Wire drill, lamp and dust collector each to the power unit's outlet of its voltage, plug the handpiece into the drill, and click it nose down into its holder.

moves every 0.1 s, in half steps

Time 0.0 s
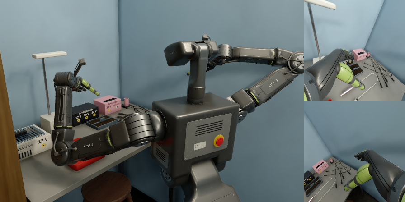C519 R550565554433567533538493592096t515488623i521606624m504606625r487607622l472604602e647544501 L429589543561562550557511418096t515512623i521394624m504394625r487393622l472396602e419628459

L500498500
R500496500 L500496500
R500484500e500486500 L500486500e500486500
R500470500e500470500 L500472500e500472500
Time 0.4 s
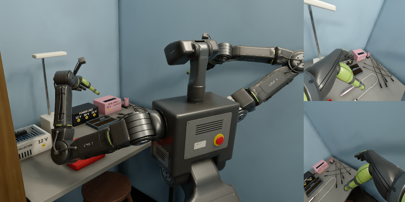C519 R550564554433567533538493592096t515488623i521606624m504606625r487607622l472604602e647542500 L429588542561562550556511418096t515512623i521394624m504394625r487393622l472396602e419626459

R500460502e500460500 L500458502e500460500
R500450502e500458500 L500450502e499452502
R502450501e500458500 L500450500e499452502
R502454500e500458500 L502452500e499456502
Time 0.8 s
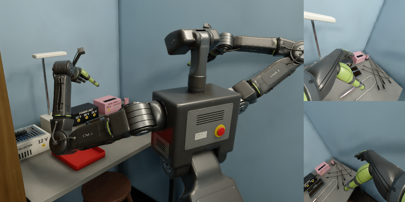C519 R550553555434567533538493592096t515488623i521606624m504606625r487607622l472604602e647533500 L428576543561562550557511418096t515512623i521394624m504394625r487393622l472396602e418617459

R500458500e500458500 L502456500e500458500
R500456500e500458500 L502458500e500458500
R500458500e500460500 L500460500e500460500
R502460500e500460500 L500458500e500460500
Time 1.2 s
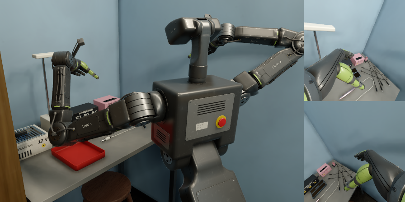C519 R549544555433567533538493592096t515488623i521606624m504606625r487607622l472604602e647524500 L429567543561562550557511418096t515512623i521394624m504394625r487393622l472396602e418608459

R502458500e500458500 L500456500e500458500
R502456500e500456500 L500454500e500456500
R500456500e500456500 L502456500e500458500
R500458500e500458500 L502460500e500460500
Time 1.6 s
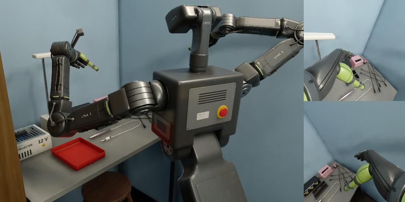C519 R549534555434567533538493592096t515488623i521606624m504606625r487607622l472604602e647515500 L429558543561562550556511418096t515512623i521394624m504394625r487393622l472396602e418598459

R500466500e500460502 L500466500e501466498
R502478500e502470501 L500478500e503476495
hold
hold
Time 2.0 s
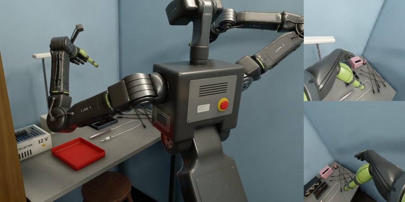C519 R550531555434567533538493592096t515488623i521606624m504606625r487607622l472604602e647509501 L428555543561562550557511418096t515512623i521394624m504394625r487393622l472396602e419593458

hold
hold
hold
hold
Li498500500m500513500r500505501
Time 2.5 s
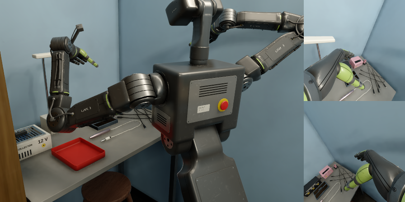C519 R550531555433567533538493592096t515488623i521606624m504606625r487607622l472604602e647509501 L428555543561562550556511418096t515512623i521394624m504394625r487393622l472396602e419593459

Li496500500m500539491r500528499l501515506
Li495500500m501556468r501560478l505546502
Lm502546454r502559452l507563477
Li498500500m502523460r504534448l506547454
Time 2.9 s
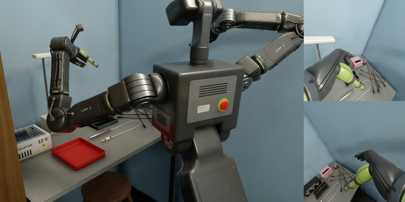C519 R550531555433567533538493592096t515488623i521606624m504606625r487607622l472604602e647509501 L428554543561562550557511418074t515512623i516396624m505451596r488452600l475443603e419593459

Lm501506479r502508467l504519458
Ll500500480
Lm500500498r500499497l500498494
Ll500499497 B500500498
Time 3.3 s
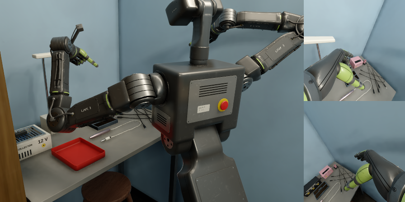C519 R550531555433567533538493592096t515488623i521606624m504606625r487607622l472604602e647509501 L428554543561562550557511418072t515512623i516395624m506456575r490460567l478461562e419593459

Lr500500499 B499499489
B498498475
B498497460
B497496448
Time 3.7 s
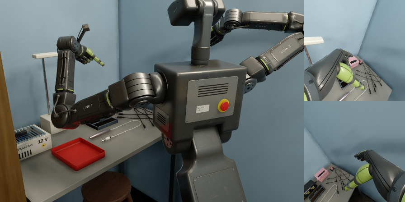C519 R559531553437567538546493588096t515488623i521606624m504606625r487607622l472604602e650509493 L437554552565561545549511414072t515512623i516395624m506456574r490460566l478461560e420593467

B496495439
B495495432
B495494427
B496494427
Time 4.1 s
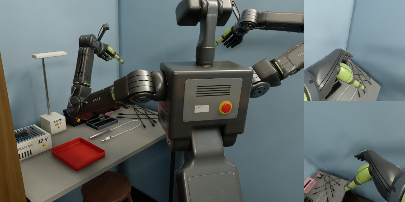C519 R582531547446567551563493577096t515488623i521606624m504606625r487607622l472604602e658509470 L462554571573562530530511405072t515512623i516395624m506456574r490460566l478461560e427593490

B496495430
B496495436
B496496445
B497497455
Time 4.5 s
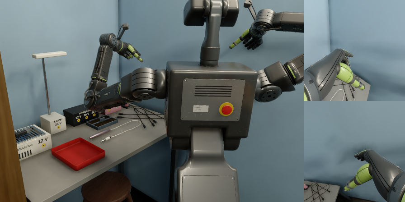C519 R598531538455567559575493565096t515488623i521606624m504606625r487607622l472604602e661509446 L485554582577562517513511402072t515512623i516395624m506456574r490460566l478461560e438593511

B498498469
B499498483
R498500500
hold
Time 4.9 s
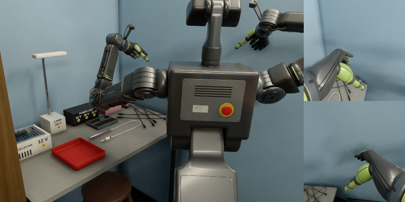C519 R604531534459567562579493560096t515488623i521606624m504606625r487607622l472604602e661509438 L494554585578562513507511401072t515512623i516395624m506456574r490460566l478461560e442593518

hold
hold
hold
hold
L504508501500502502500t500489501i500511501
